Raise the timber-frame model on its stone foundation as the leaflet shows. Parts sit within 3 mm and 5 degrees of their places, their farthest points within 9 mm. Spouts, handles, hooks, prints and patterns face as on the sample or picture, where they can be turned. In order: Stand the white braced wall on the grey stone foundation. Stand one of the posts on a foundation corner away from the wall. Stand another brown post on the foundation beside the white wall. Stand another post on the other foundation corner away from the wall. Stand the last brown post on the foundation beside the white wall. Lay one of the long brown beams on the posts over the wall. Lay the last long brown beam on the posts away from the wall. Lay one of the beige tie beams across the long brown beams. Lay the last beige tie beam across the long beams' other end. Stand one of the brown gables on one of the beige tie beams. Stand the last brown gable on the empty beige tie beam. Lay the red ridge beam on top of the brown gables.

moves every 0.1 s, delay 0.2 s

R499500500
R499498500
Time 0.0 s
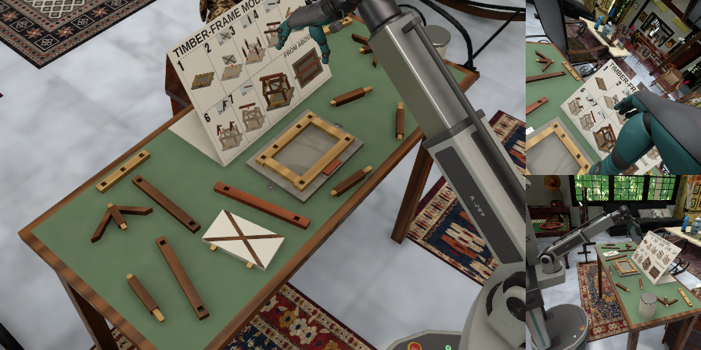C551 R529714515499600500410499544093t515490622i521603619m504605623r487605619l472601598e569677489

R499492501e500492501
R500484501e500484500
R500477501e500477500
R499474500e500474500
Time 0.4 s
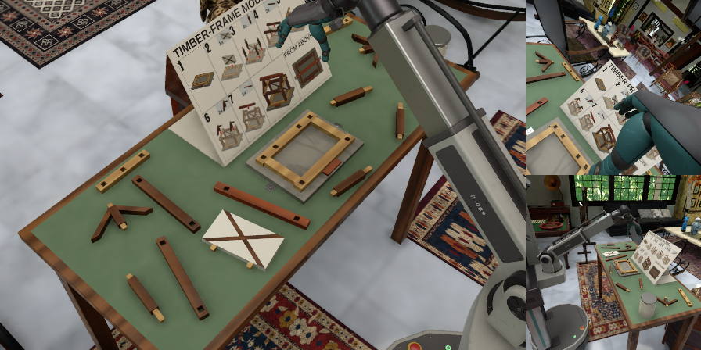C551 R529710515499600500410499544093t515490622i521603619m504605623r487605619l472601598e569674489

R499474500e499474500
R499477500e500477500
R499478501e499478500
R499480501e500479500
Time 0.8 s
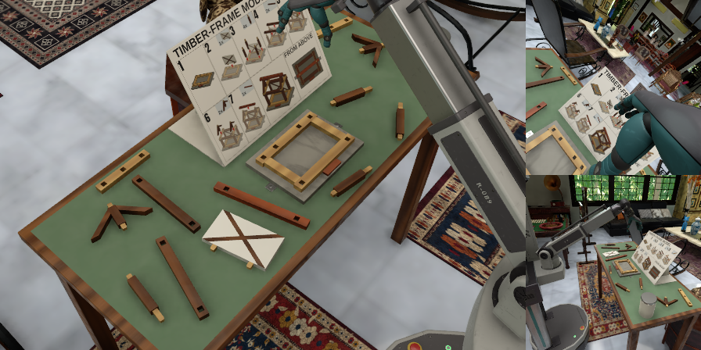C551 R529700515499600500410499544093t515490622i521603619m504605623r487605619l472601598e569663489

R499480500e500479500
R500479500e500479500
R499481500e500481500
R499488501e500487500
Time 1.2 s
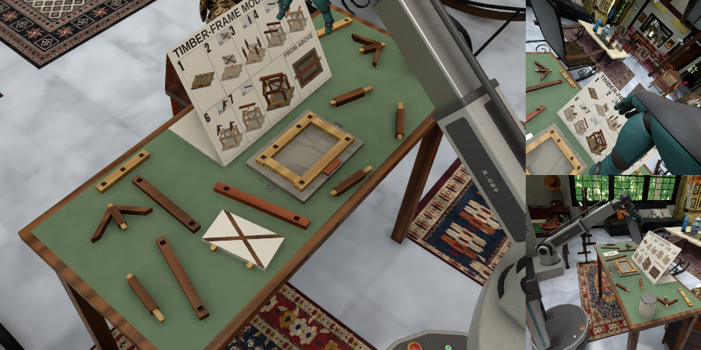C551 R529691515499600500410499544093t515490622i521603619m504605623r487605619l472601598e569654489

hold
hold
hold
hold
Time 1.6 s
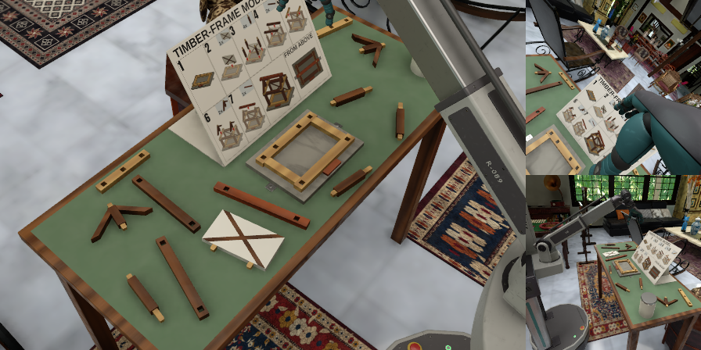C551 R529688515499600500410499544093t515490622i521603619m504605623r487605619l472601598e569651489

hold
Rt500499500i500501500
Rt500494499i500508497m500504498r500501499
Rt498484495i500517490m500513493r500508496l500504498
Rt500477487i500521485m500521486r500517490l498511492
Rt501479485i500518485m500520485r500523484l497518484
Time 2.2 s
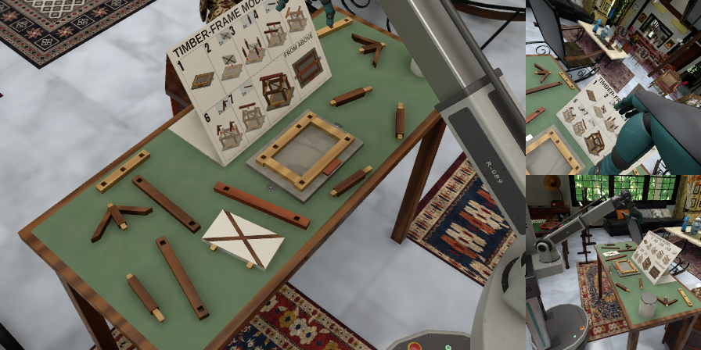C551 R529688515499600500410499544093t514480620i521615614m504613619r487610617l472603597e569651489

Rt501487487i500512489m500512489r500521483l497518482
Rt500495493i500506493m500508492r500512489l499511488
hold
Rl500503496
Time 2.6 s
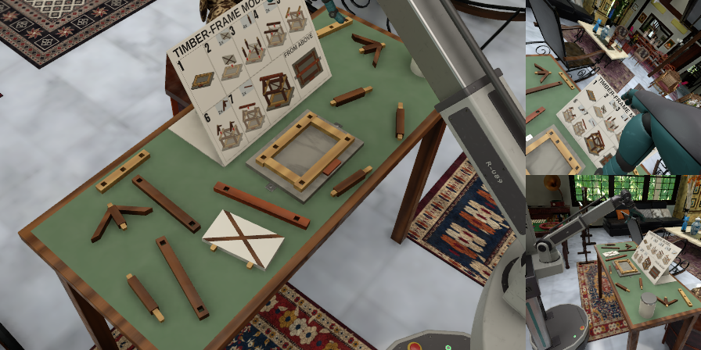C551 R529688515499600500410499544093t515463606i521630601m504629606r487632601l469621580e569651489

R499502499499501500500t500502501i500493506m500496504r500495504l501497503
R497505495498503499500t500506504i500490509m500492508r500491508l502494507
R494510490496507498500t500509507i500487511m500489510r500488510l503491510
R491515484493510498500t500509509i500488509m500488509r500488509l502494507
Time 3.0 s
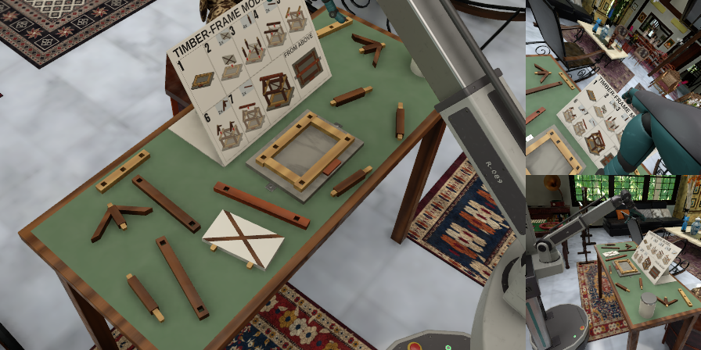C551 R528689514500600498412501547093t515466607i521623606m504626609r487627605l470619583e568652488

R490520480492513497500t500512508i500494504m500488508r500489508l501493507
R489523478492515496500t500510506i500494504m500494504r500495504l501494506
R488526476491516496500t500509504i500498501r500496503l500497503
R487528476492516496500t501507504i500495502m500499499l500497502
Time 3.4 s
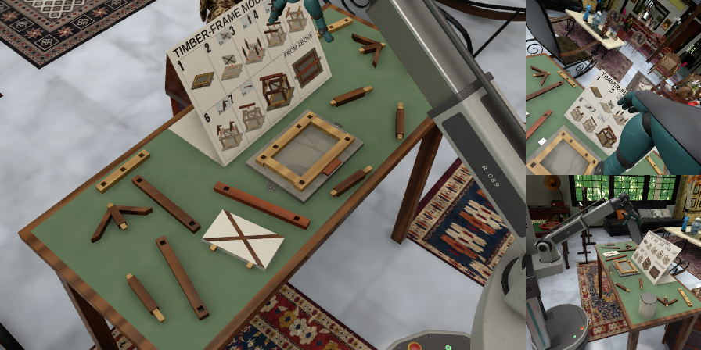C551 R525697506503599488421509560093t515477616i521614613m504615617r487615614l471611591e562657482

R487528475492517496500t500492496i500499500m500499500l500499500
R487529475493517496500t500494496i500499501m500498501l500499501
R488530475494517495500t500499498m500499502r500499500
R488530474495517495500t500503500
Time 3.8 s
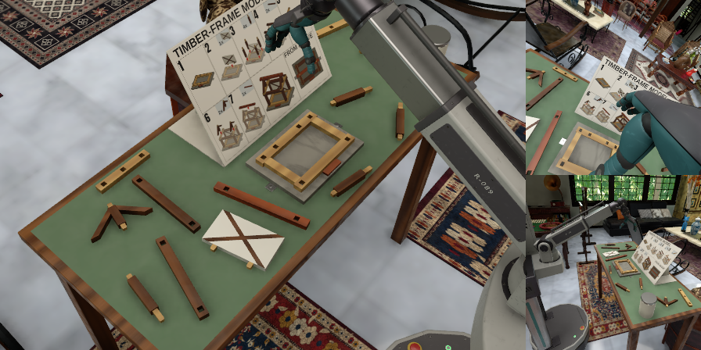C551 R520708495503597476438521576093t515477616i521611614m504614617r487614615l472609593e555666473

R487531474495517495500t500504502
R487532473496518495500t500512504i500494502m500496501
R487532474498518495500t500501500i501500500m500499500r500501500
R487533473499518495500t500500499i500501500m500501500
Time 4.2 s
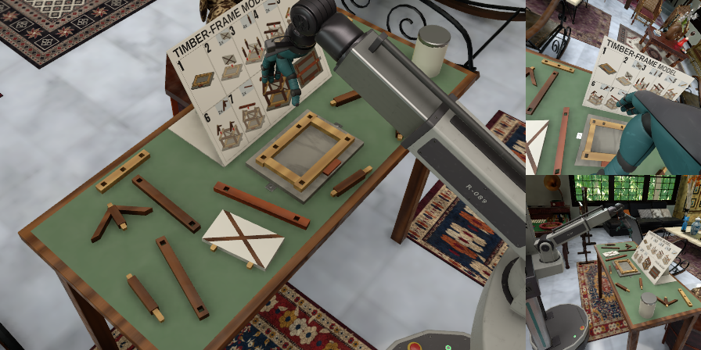C551 R515721484503595468461530587093t515482618i521610615m504612619r487613615l472609593e546676463

R487534472499518495500t500496499i500503499
R487536471500518494500m500501500r500499500
R487536471502518494500
R487536471503518495500
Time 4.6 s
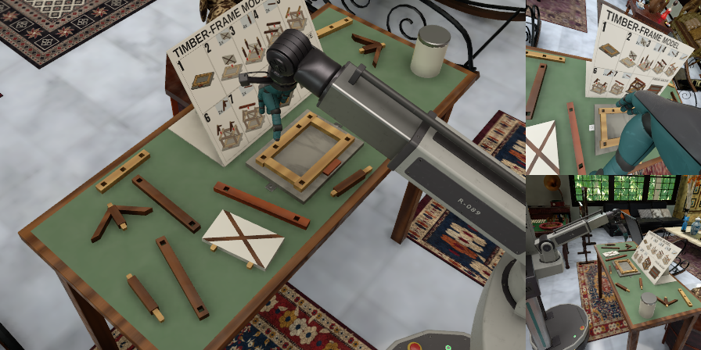C551 R509738470502594467491533594093t515483618i521611615m504613619r487613615l472609593e536687451

R486537471504517495500
R486539470506517495500
R486538470507517495500
R487539470509516496500
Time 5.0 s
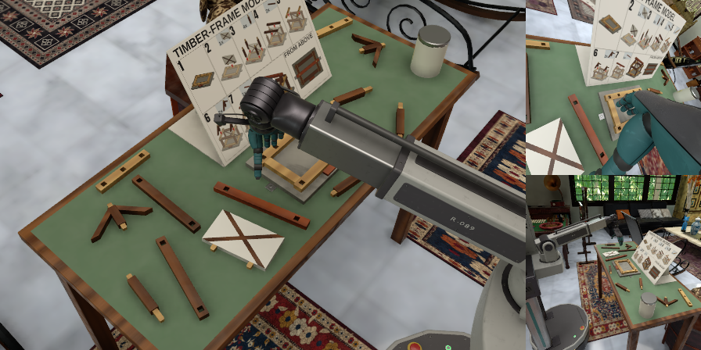C551 R504752459501596472514527595093t515483618i521611615m504613619r487613615l472609593e526701437

R486540470510515496500
R487540470511514497500
R487538472511513498500
R490533476510511498500
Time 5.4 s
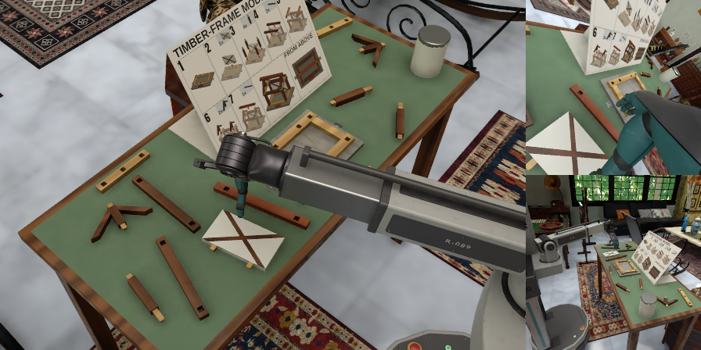C551 R498769447502599486536513592093t515483618i521611615m504613619r487613615l472609593e515717420

R492526482508508499500
R495515489505504500500
R497508495502502500500
R499503499
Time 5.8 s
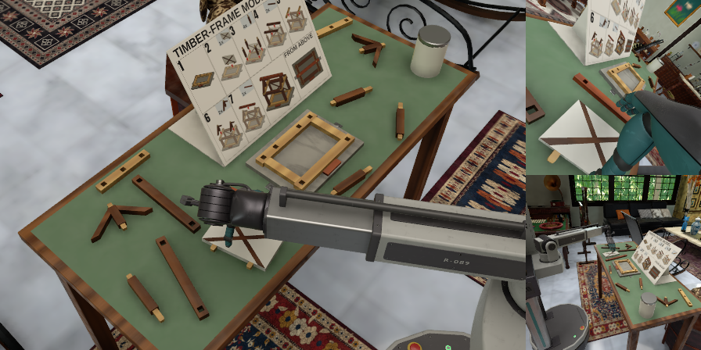C551 R494780438502600498547501588093t515483618i521611615m504613619r487613615l472609593e509729410

hold
hold
hold
hold
hold
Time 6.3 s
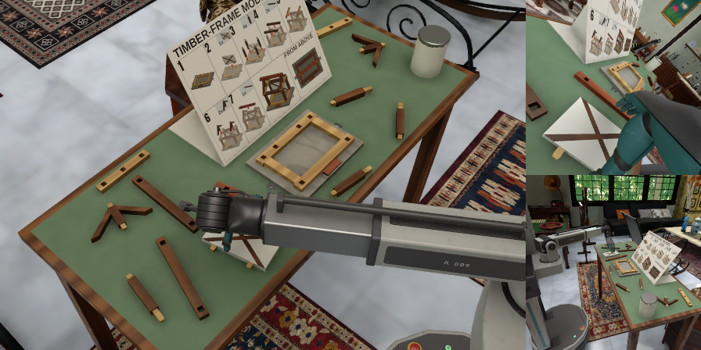C551 R494780438502600498548501588093t515483618i521611615m504613619r487613615l472609593e508730409

hold
R500500502
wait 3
R500506501
R500513502
R500519502
R500521502
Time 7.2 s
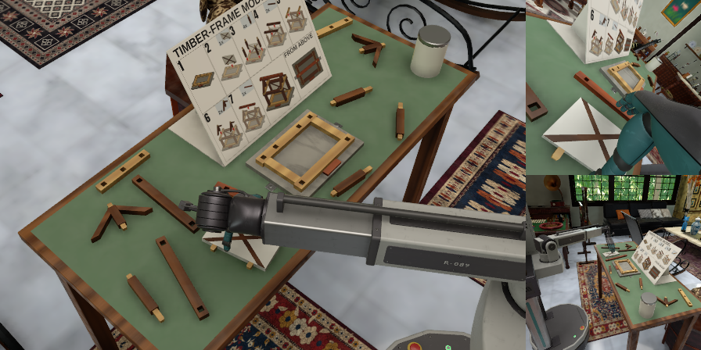C551 R494782438502600498548501588093t515483618i521611615m504613619r487613615l472609593e508732409

R501519501
R501517501
R500511501
R500506501
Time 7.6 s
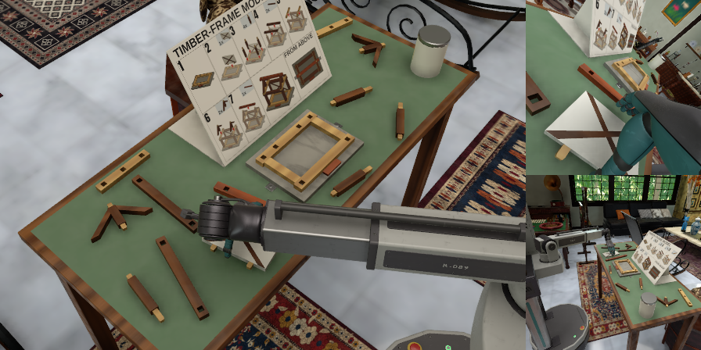C551 R495790439502600498548501588093t515483618i521611615m504613619r487613615l472609593e508739409

R500503501
hold
hold
hold
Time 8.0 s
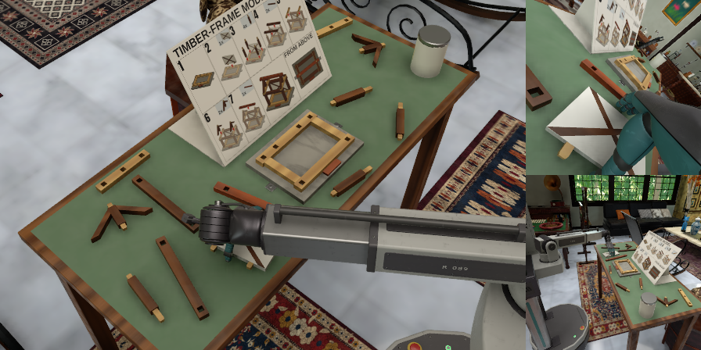C551 R495793439502600498548501588093t515483618i521611615m504613619r487613615l472609593e508740409

Rt500504502i500496502m500496502r500499501l500497502
Rt500507504i500493504m500492504r500496503l500494504
Rt500510504i500491505m500489504r500492505l500492505
Rt500510502i500490504m500489502r500490504l500492505
Rt500508501i500496502m500496501r500492502l500497502
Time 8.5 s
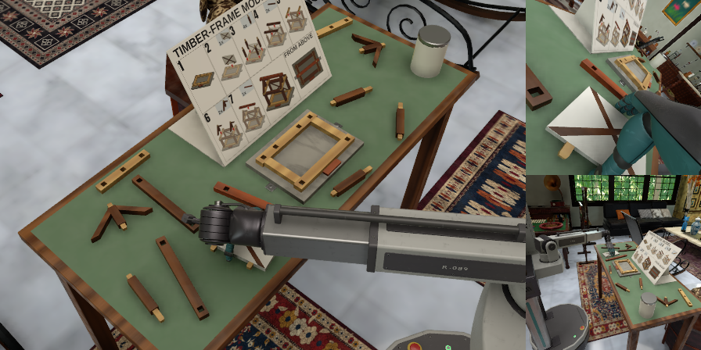C551 R495793439502600498548501588093t515490622i521604619m504604623r488607618l472602598e508740409

Rt500498499i500502499m500496500
Rt500514502i500494502m500496501r500496500l500498501
Rt501534501i499482504m500489501l500497502
Rt502551496i499474504m500486501r500492501
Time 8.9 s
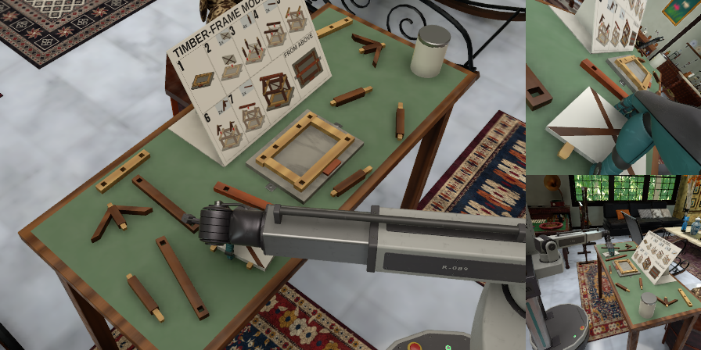C551 R495793439502600498548501588093t515491622i521603619m504601623r488601619l471600599e508740409

Rt502549496m500485501
Rt502553494i499471503m501480499r500491502l501497501
Rl501496502
hold
Rt502554493i500473503r501493501
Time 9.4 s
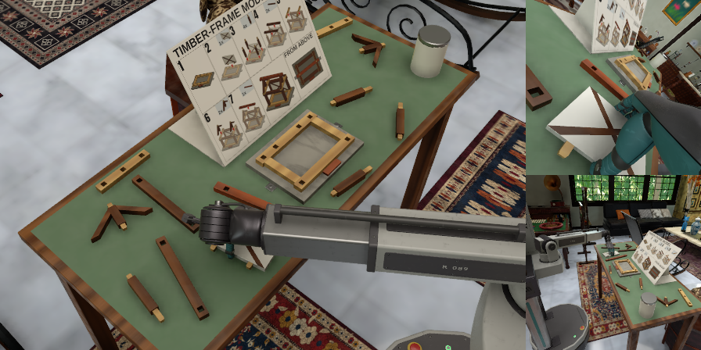C551 R495793439502600498548501588091t516493623i521600620m504599623r487600620l472595602e508740410

hold
hold
R500496501
R500491501500499500500
R499485502499498502500
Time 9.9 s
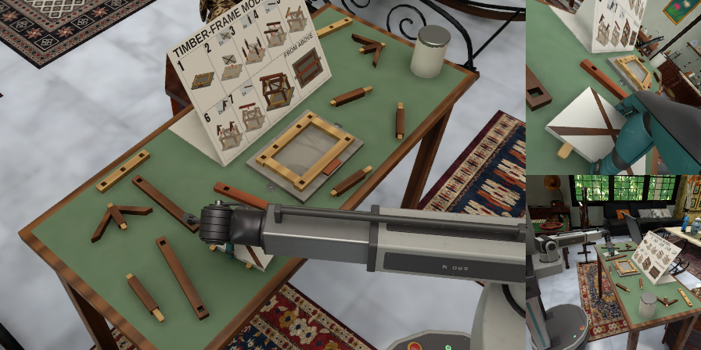C551 R495792439502600498548501588091t516494623i521600620m504599623r488599619l472593603e508740410

R499483502497496504500t501554493m500482500
R499482503495494507500
R499484503493493510500
R498486503492492513500
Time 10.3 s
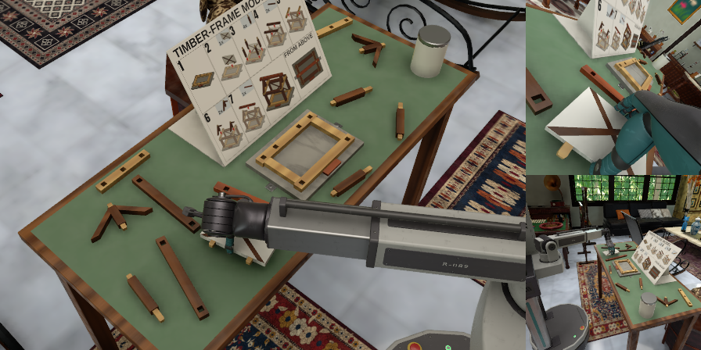C551 R494786439497600494543507590091t516494623i521600620m504599623r488599619l472593603e512733411

R497488504492491514500
R495489504492490515500
R494489504493490515500
R493490503494491516500t500554493m501482500r500492501
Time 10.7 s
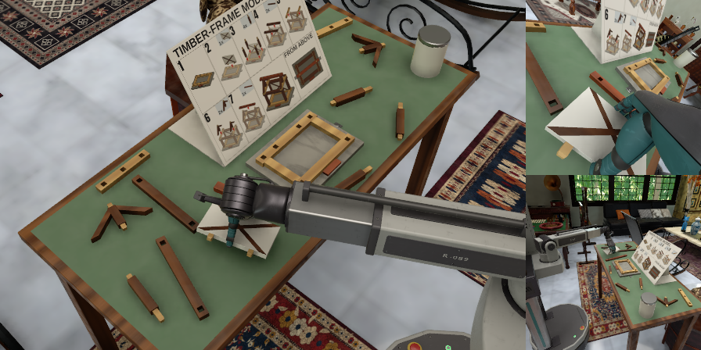C551 R492781439479596481528524593091t516494623i521600620m504599623r488599619l472593603e523726416

R493491503494491516500
R492491503495491516500
R491490504496492517500
R490491503496492517500
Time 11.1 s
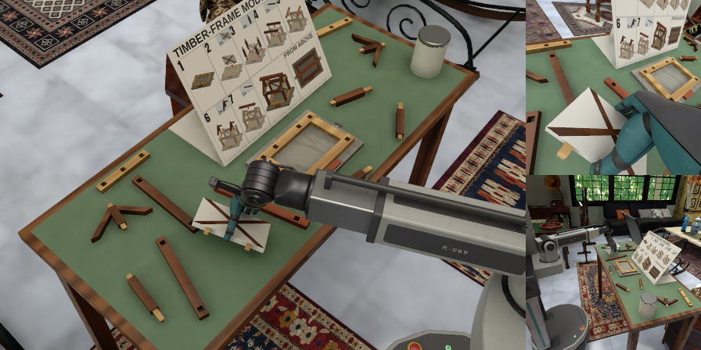C551 R488776440462587470508536593091t515494623i521600620m504599623r487600619l472593603e533724421

R489492503496493518500
R488493503497494518500
R488493503498494518500r501491502
R488493502499495519500
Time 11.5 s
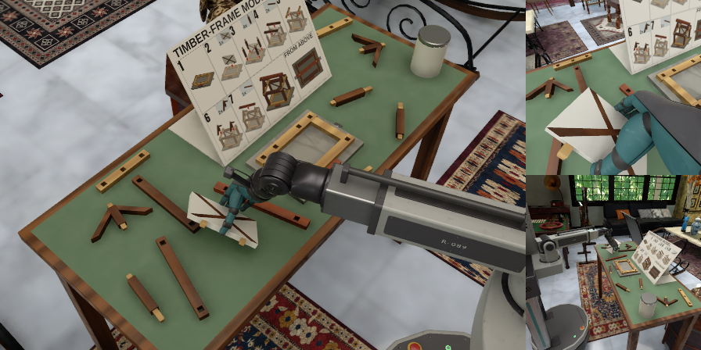C551 R483772441445574461489540591091t515494623i521600620m504599623r487600619l472593603e540726425

R488494501499496519500
R488495501500497519500
R488496501500498519500
R488496499501500520500
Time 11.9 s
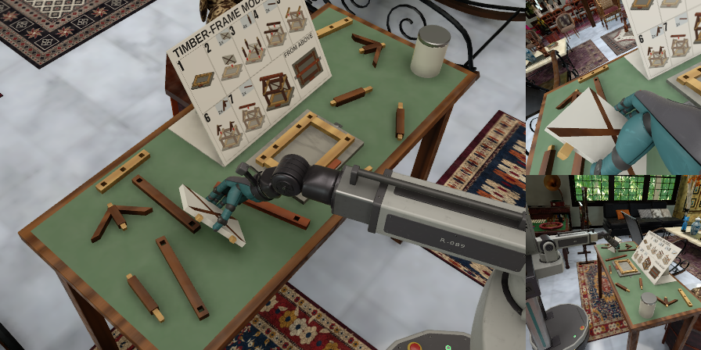C551 R477768441428555457471534590091t514494623i521600620m504599623r488600619l472593603e546732428

R489497498502501519500
R490497498502503519500t502553494i500475504
R491497498502504518500
R492498497502505516500
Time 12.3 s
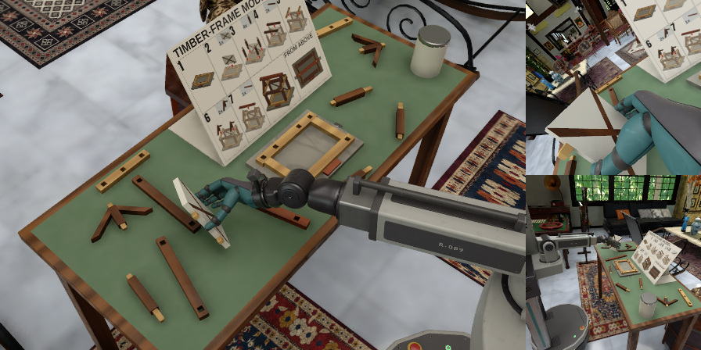C551 R472766440417537459466524591091t514494623i521600620m504599623r488600619l472593603e548741426

R493499496502507515500
R495500495504510515500
R497500494505513516500
R498501493505515514500
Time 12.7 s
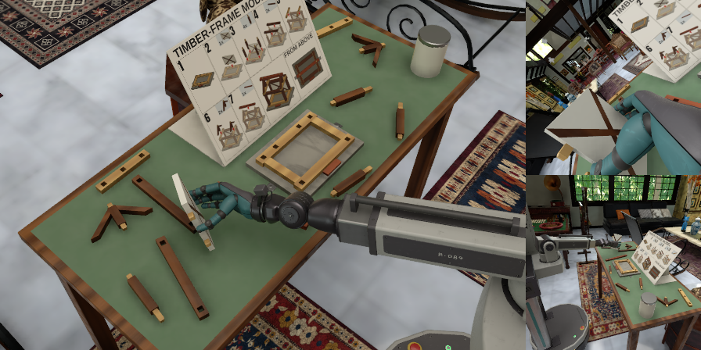C551 R469765439407519469471512595091t514493623i522600620m504599623r488600619l472593603e548750420

R500501494504516511500
R501501494503517508500
R502501493503518506500
R502501493503518505500
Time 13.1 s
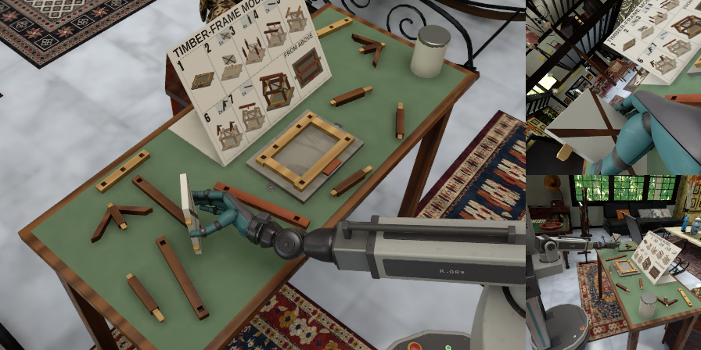C551 R469765437400504492492502600091t514493623i522600620m504599623r488600619l472593603e545759408

R503502494502518503500t503554494i499476503r499491502
R503502494501519502500
R503501495500519500500
R502502496499518499500
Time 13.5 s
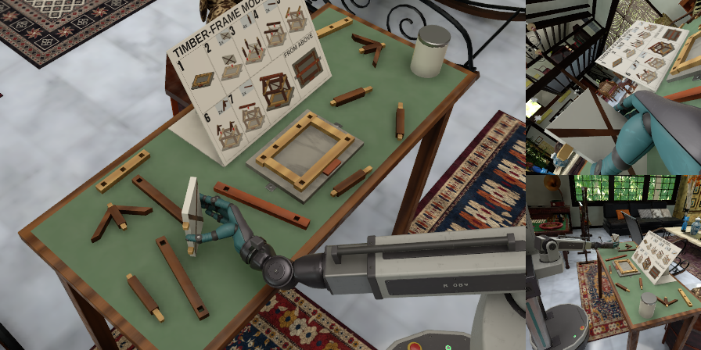C551 R471766434402499519519499598091t514493623i521600620m504599623r487600620l472593603e539762396

R501504497499516498500
R500506497499512498500
R500507499499508499500
R500507500499505500500
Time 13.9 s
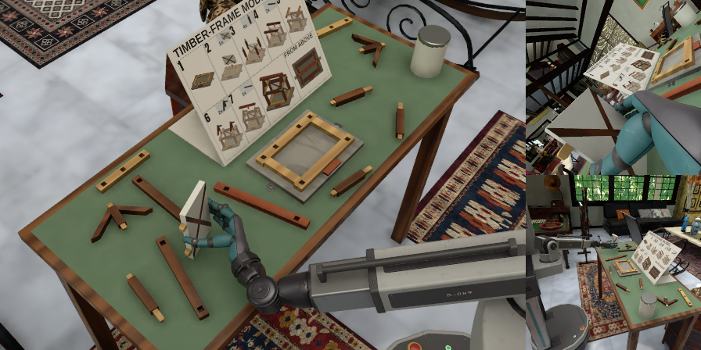C551 R472768433409502541541500591091t514493623i521600620m504599623r487599620l472593603e531763387

R500505501
hold
hold
Rt504553494r501492501
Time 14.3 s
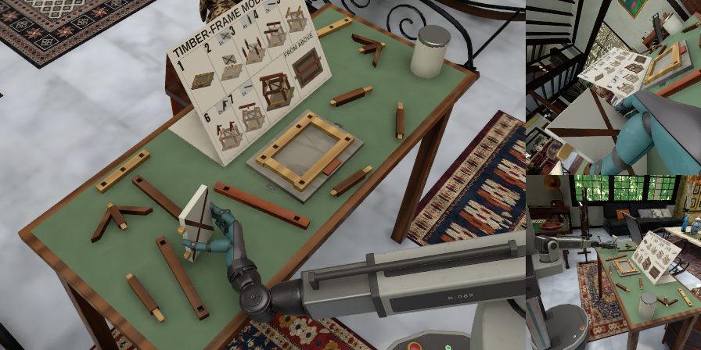C551 R473770433411503545545500589091t514493623i521600620m504599623r487599620l472593603e529765386

hold
hold
R500503502
R500506501501500501500
R500508501501500502500
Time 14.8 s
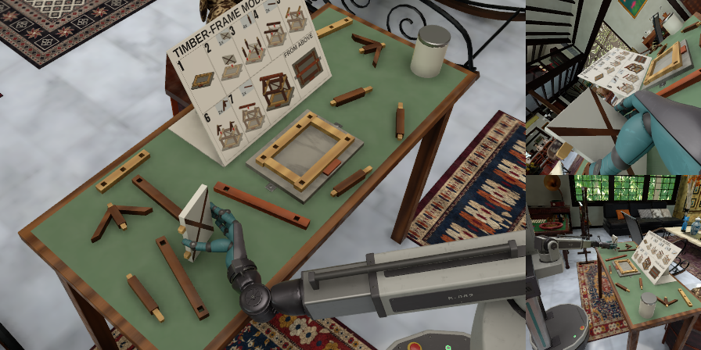C551 R473771433410503544545500590091t516493623i521600620m504599623r488599620l472593603e529765386

R499507501
R500506502
R500504502t501554494i499477503m500482500r500492501
hold
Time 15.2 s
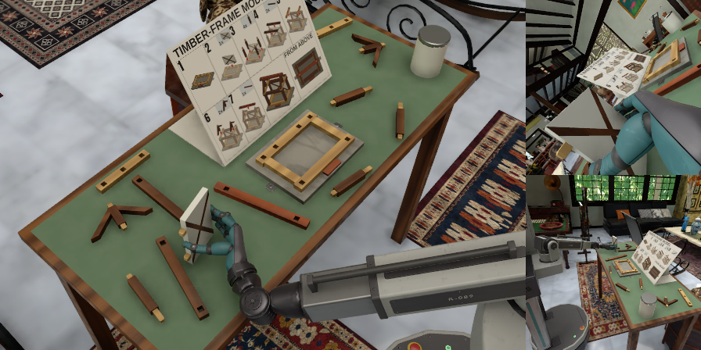C551 R472773433410501544544500590091t516493623i521600620m504599623r488599620l472593603e529769386

R500501501500500500500
hold
hold
Rt500541498i500483503m501486500r500493501
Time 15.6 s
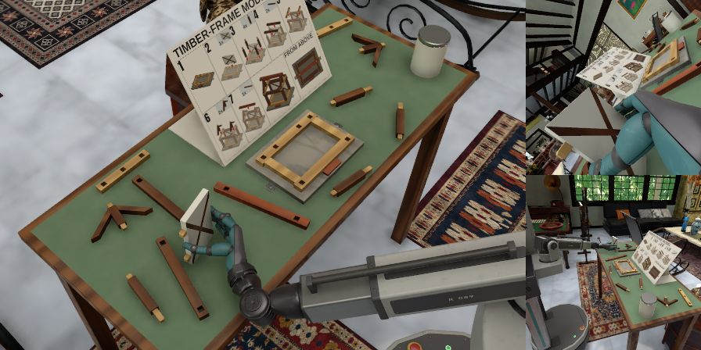C551 R473774433410500545545500590091t516493623i521600620m504599623r487599619l472593603e529769386

Rt500514502i500494502m500495501r500498500
Rt500499500i500501500m500501500r500501500
Rl500501500
Rm500501500r500501500
Rt500501500i500501500m500501500r500501500l500502499
Rt500499498i500503499m500503500r500503500l500503499
Rt498494496i500509496m500509498r500508498l500506497
Rt498490494i500511494m500511496r500512496l500506496
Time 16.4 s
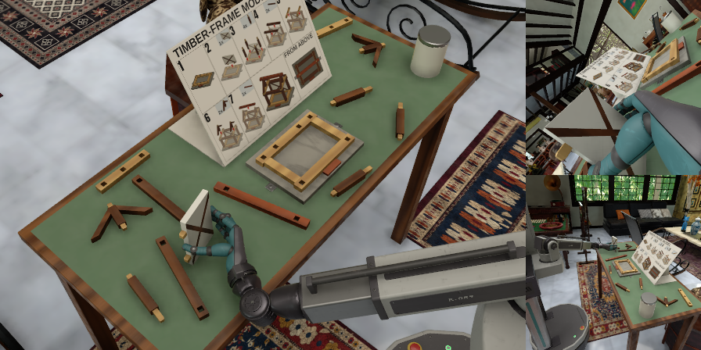C551 R472774433410501544544500590093t516489621i521603619m504602623r487602619l472595602e529769386

Rt497492496i500508496m500509496l500509494
Rt500497498i500502498
Rt501501501
Rt503501501l499504497
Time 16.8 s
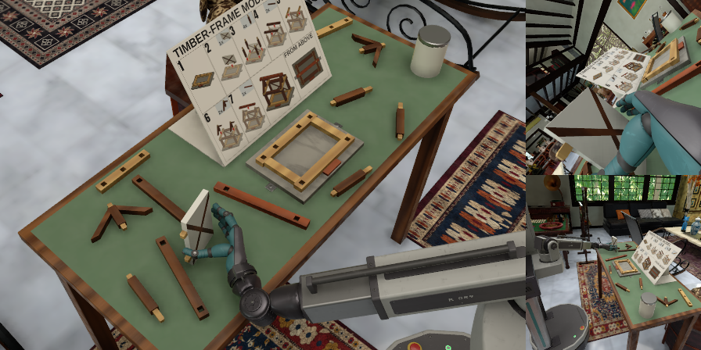C551 R472774433410501544544500590093t514481617i521612615m504612619r487613615l472605596e529769386

Rt501501501
hold
R504500500l500501499
R509500497
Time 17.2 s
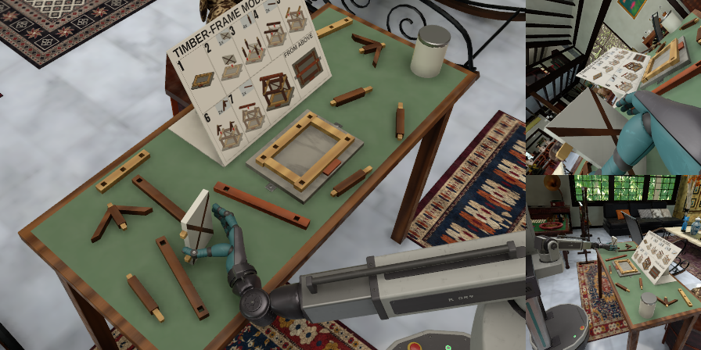C551 R473774433410501544544500590093t515483618i521611615m504612619r487613615l471608594e529769386

R513500495
R514500494
R511500495
R507500497
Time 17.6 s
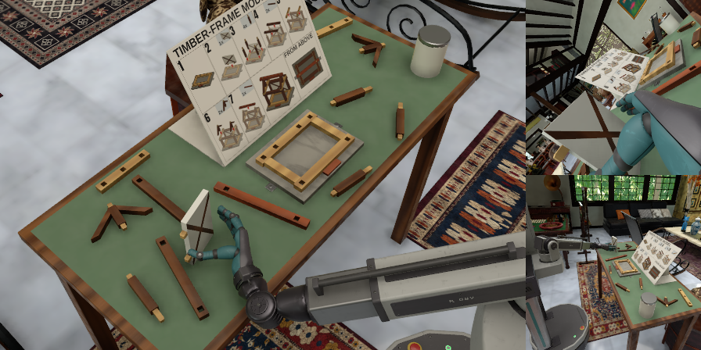C551 R478774430410501544544500590093t515483618i521611615m504612619r487613615l472608593e533769384

R503500500
hold
hold
hold
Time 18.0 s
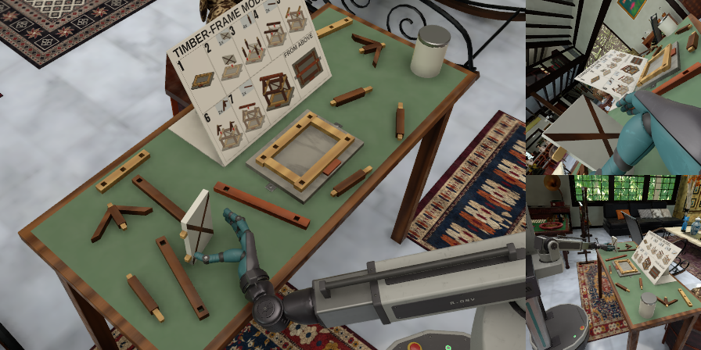C551 R479774430410501544544500590093t515483618i521611615m504612619r487613615l472608593e535769383

hold
Rt500502501i501498501m501499500r500493502l500499501
Rt500504502i502496503m501497502r500464504l500485508
Rt500506504i502494504m502494504r501434488l504452508
Rt500506503i501494503m502494504r503431468l508433489
Rr505453461l510442474
hold
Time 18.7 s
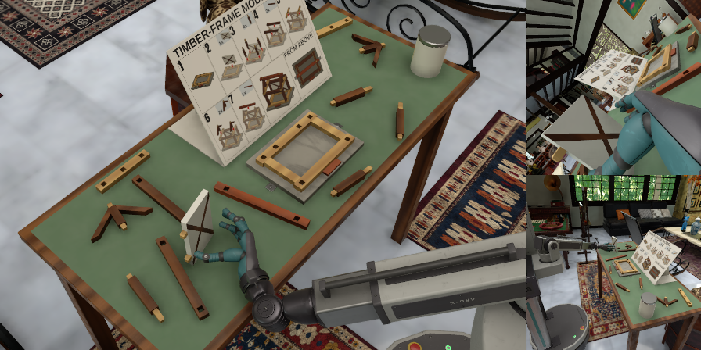C551 R479774430410501544544500590093t515487621i523606618m505608621r486564615l473579604e535769383

Rm500499500
Rr500499495l502498495
R500500502500499499500t500504500i500497501m500496500r500499497l502498493
R500499504499496498500t500508500i500494502m500493500
